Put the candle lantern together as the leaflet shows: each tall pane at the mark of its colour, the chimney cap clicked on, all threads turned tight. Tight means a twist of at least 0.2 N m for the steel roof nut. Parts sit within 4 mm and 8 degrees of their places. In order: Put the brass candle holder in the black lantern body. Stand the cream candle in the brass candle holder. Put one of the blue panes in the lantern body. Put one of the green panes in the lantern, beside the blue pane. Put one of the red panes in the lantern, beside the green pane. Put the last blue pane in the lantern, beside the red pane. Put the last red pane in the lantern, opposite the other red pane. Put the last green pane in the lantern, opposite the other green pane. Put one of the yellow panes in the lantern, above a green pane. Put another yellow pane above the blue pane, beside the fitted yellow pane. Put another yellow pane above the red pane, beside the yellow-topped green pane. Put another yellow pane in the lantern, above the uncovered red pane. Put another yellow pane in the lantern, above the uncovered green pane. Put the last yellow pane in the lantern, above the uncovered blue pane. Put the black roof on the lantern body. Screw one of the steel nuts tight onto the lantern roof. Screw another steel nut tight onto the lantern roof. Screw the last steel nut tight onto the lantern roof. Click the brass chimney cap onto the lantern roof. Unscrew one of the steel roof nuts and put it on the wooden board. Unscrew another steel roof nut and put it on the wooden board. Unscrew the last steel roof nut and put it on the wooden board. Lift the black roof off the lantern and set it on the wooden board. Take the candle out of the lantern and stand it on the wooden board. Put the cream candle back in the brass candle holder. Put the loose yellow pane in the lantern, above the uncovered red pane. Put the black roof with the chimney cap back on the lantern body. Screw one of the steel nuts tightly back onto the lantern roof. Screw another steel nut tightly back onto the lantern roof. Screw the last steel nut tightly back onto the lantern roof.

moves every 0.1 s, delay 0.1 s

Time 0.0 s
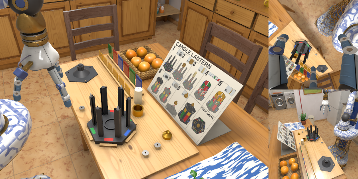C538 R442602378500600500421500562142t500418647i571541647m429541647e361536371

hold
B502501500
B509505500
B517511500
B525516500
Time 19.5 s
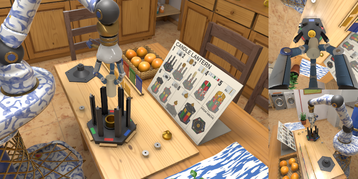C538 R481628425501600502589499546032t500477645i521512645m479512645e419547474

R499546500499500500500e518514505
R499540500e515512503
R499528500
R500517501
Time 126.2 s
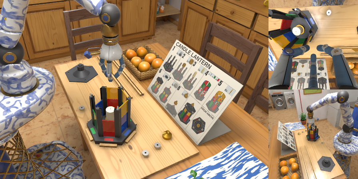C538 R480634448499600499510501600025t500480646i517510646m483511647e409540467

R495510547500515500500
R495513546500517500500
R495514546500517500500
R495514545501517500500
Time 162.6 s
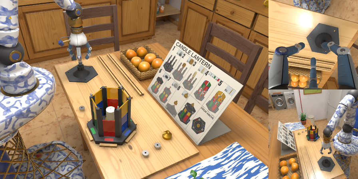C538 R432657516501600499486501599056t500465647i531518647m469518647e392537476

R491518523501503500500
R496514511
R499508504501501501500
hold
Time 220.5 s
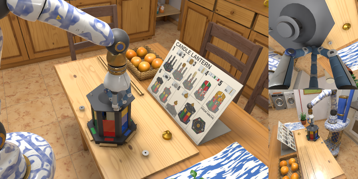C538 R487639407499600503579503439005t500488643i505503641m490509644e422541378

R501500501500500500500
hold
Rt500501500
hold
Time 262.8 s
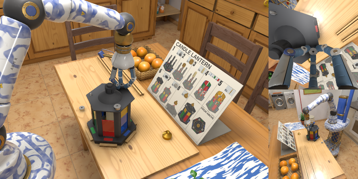C538 R490641440496600495581506558019t500482646i516508645m485508645e431554396

R501499500497554497500
R501500500497554497500
R502500499498554496500i482492491m517493491
R502499499498554496500
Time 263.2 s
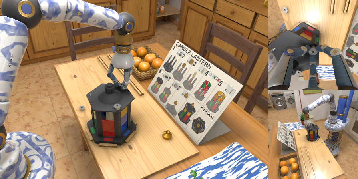C538 R489641440496600495598503479019t500482646i515508645m484507646e428556400

R502500499498553497500t500515492i484492491
R502500499498554497500e491510513
R502499499498554497500
R502499499497554497500
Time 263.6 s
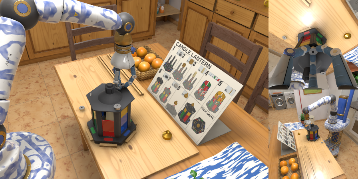C538 R489641440496600495551498414019t500482646i515508645m484508646e424559404

R502499499497554497500t500511495i488493494m514495493
R502499499498554496500t500504498i496498498m505498498
R502499498498550496500t500499500i501500500m500500499
R502499498499531498500t500498500m499500500
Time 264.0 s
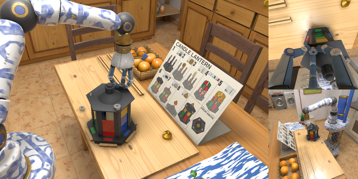C538 R489641440496600495471494405020t500483646i515509646m483509646e420563409

Rt500498500i502500500m499500500
R501497499t500498500i502501500m499500500
R500495500499496500500m500500499
R500493500500477500500
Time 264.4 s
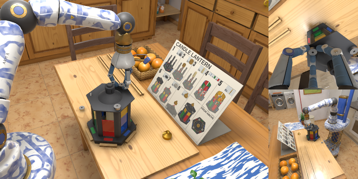C538 R490640440497600495446494416025t500480646i516509646m480510647e419564410

R499494500501456501500e501490491
R499496499501448502500t500499500i501501500e503490490
R500499500501446503500i502501501m500501501
R500500500501446504500t500499501m501501501
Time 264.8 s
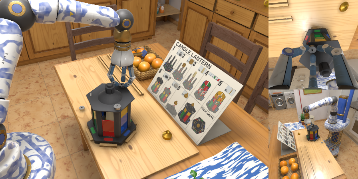C538 R490638440499600495498495400026t500479646i517510646m480510646e420560407

R500500500502447504500
R500500500502446504500m501500500
R500500500502446504500
R500499500502446503500
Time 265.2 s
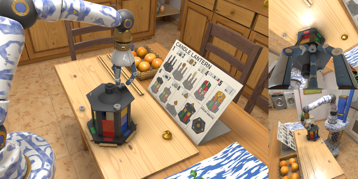C538 R490638440497600495572498431028t500478647i519511646m481511647e424557402

R500499500502446503500e506495492
R500500500501447503500
R500501501501447503500
R500500500502446503500
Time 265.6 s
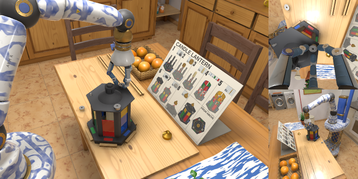C538 R490638440497600495600503506028t500478647i519511646m481511647e428554398

R500499499502446503500
R499500499502446503500
R500500500502447503500
R500500500501447503500
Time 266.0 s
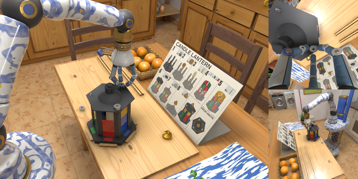C538 R490638440498600496562505578028t500478647i519511646m481511647e432552393

R500500500501446503500e506500495
R500499500502446503500
R500499501502446503500
R500500500502446503500
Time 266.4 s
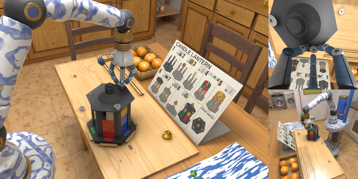C538 R490638440497600495485504599028t500478647i519511646m481511647e435552390

R499500500502447503500
R499500500502447503500
R500500500502446503500
R500500500502446502500
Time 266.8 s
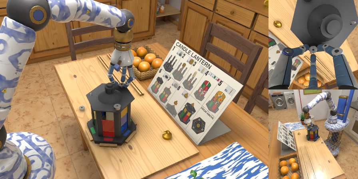C538 R490638440497600496417500556028t500478647i519511646m481511647e438551386

R500500500502446502500e504499495
R500500500502446503500
R500500500502450503500
R500500500501469502500
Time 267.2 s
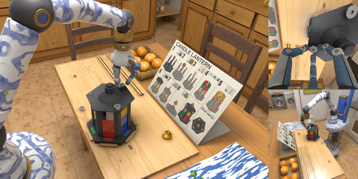C538 R490638440497600495403496476028t500478647i519511646m481511647e441551384

hold
hold
hold
hold
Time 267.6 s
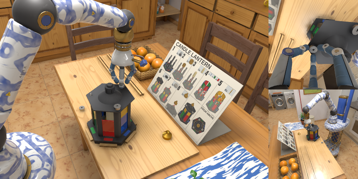C538 R490638440497600495413495451028t500478647i519511646m481511647e443551383

R500503500
R500507500t500504500i498499500m503498500
R500507499t500504499i496498499m504498499
R500504499t500513494i485491492m516491492
Rt500502500i497498500m501500500
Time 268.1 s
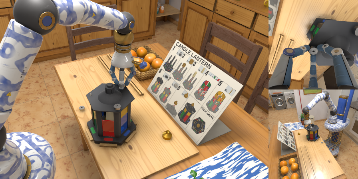C538 R490640440497600495413495451024t500481647i518510646m483510647e443552383

R500500500500503499500t500505498i495497498m507496497
R501500500499523498500t500510496i489493494m513492493
R501501500499543498500t500513494i484491491m517489490
R500500500499552498500
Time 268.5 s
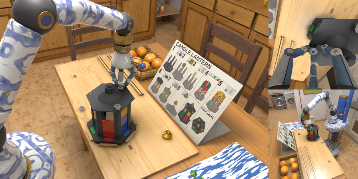C538 R490640440497600495406496465021t500482646i516509646m484510646e442552384

R501500500498554497500t500513494i483491491m516488490
R501500500497554497500t500514493i482490490m517487489
R500500500498554497500i483490490m516487490
R501500500498554497500t500513494
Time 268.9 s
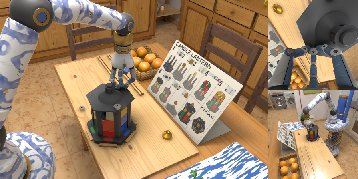C538 R490641440497600495410500544019t500483646i516509646m485510646e439552387

R501500499498554497500e491502510
R501500500498554497500
R501500499498554497500i484492491m514488491
R501500499498554497500
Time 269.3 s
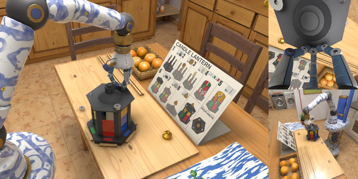C538 R490641440497600495471504596019t500483646i516509645m486510645e436552390

R501500499498554497500t500513494i484493492m513488492
R501500499498554497500
R501499499498554497500
R501499499498554497500t500513494i486493493m512489493
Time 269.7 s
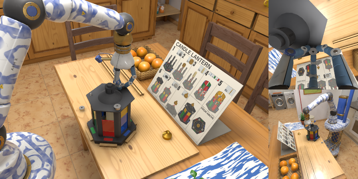C538 R490641440497600495551505586019t500482646i515509645m485509645e432553394

R501499499499554497500e491504511
R501499499499554497500t500512494m512490493
R501499499498554497500i487494494m511490493
R501499499498554497500t500512494i489495494m511491493
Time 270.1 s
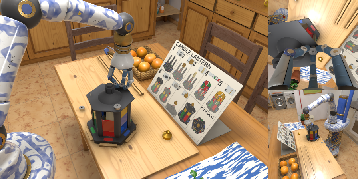C538 R490641440497600496598504520019t500482647i515508645m485508646e428555398

R501499499498553497500t500512494i489495495m511491494
R501499499498554497500i490495495m511492494
R501499499498554497500t500513494i489495495m512491493
R501499499498554497500e490509513
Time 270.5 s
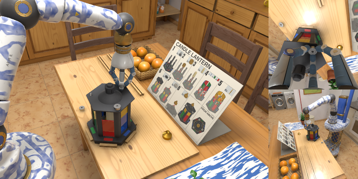C538 R490641440497600496581500441020t500481647i514508645m484508646e425557402

R501499499498554497500t500514493i489493494m514491492
R501499499498553497500i490493495
R501499499498554497500t500510495i493494496m511493494
R502499500498554497500t500503499i497498499m504497498
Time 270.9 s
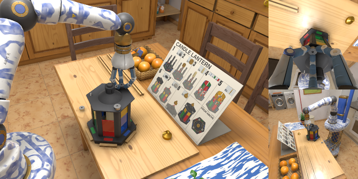C538 R489641440497600495512496401019t500482646i514509645m483508646e421561407

R502499499499550497500t500499501i500500499m500499500
R502498499499531498500t500498501i501500500m499500500
R501498500499511499500t500497500i502501500
R500497500t500497500i503501500m500499499
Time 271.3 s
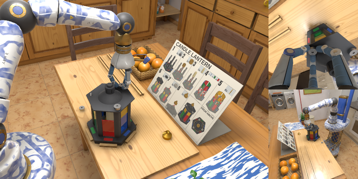C538 R490640440497600496447495416023t500480647i514510645m480510648e419564411

R500495500500496500500m500499499
R500494500500477501500t500498500m500499498e500496496
R500495500501456501500e501491492
R499497500501447502500i501501501m499501500
